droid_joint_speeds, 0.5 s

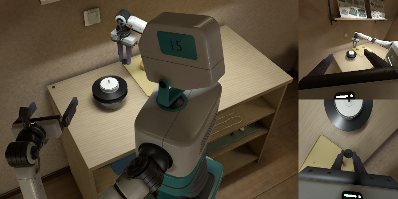R joints 64 54 -44 69 -114 106 -79, 524 -476 956, 1 -1 -100, 100 -10 2, 35. L joints 52 56 7 115 -61 85 2, 389 196 1316, 35 -89 -30, -89 -42 18, 128. Torso joints 385. Base. Camera -222 757 2114, 31 -63 -71, -90 -44 -1

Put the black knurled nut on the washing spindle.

[0.50, -0.05, -0.67, 0.44, 0.48, 0.01, -1.15, 0.81, -0.01, 0.00, 0.00, 0.00, 0.00, 0.00, 0.00, 0.00, 0.002, 0.000, 0.000, 0.000]
